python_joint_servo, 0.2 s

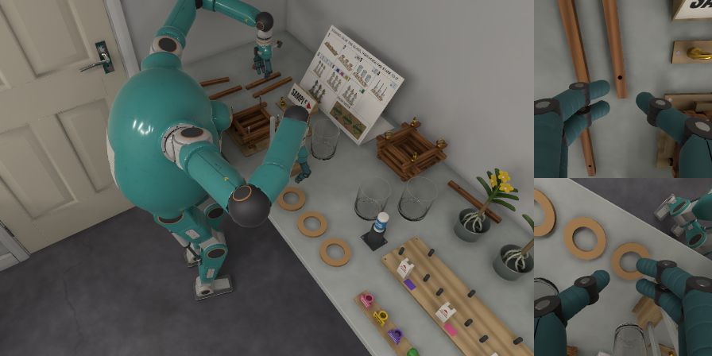R joints 95 102 -68 134 112 -89 -80, 305 -311 206, -1 -1 -100, -70 71 0, 25, tips 0 -22 146, 12 21 147, -12 20 146. L joints 85 84 -74 112 -83 82 -34, 424 322 112, 0 1 -100, 16 -99 -1, 25, tips 0 22 146, 12 -21 146, -12 -21 146. Torso joints 474. Base. Camera -23 -1038 1178, 20 60 -78, 95 -32 1
right.servo_j([1.660, 1.784, -1.187, 2.339, 1.950, -1.561, -1.401])
right.gripper.move(0.025)
right.move_thumb(0.000, -0.022, 0.146)
right.move_index(0.012, 0.021, 0.147)
right.move_middle(-0.012, 0.020, 0.146)
left.servo_j([1.483, 1.471, -1.288, 1.953, -1.449, 1.439, -0.597])
left.gripper.move(0.025)
left.move_thumb(0.000, 0.022, 0.146)
left.move_index(0.012, -0.021, 0.146)
left.move_middle(-0.012, -0.021, 0.146)
torso.move(0.474)
base.move(0.000, 0.000, 0.000)

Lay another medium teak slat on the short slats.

right.servo_j([1.659, 1.787, -1.188, 2.340, 1.951, -1.561, -1.404])
right.move_thumb(0.000, -0.021, 0.146)
right.move_middle(-0.012, 0.021, 0.146)
left.servo_j([1.484, 1.472, -1.287, 1.957, -1.450, 1.440, -0.593])
left.move_index(0.012, -0.020, 0.146)
left.move_middle(-0.012, -0.020, 0.146)
base.move(0.002, 0.012, -0.020)
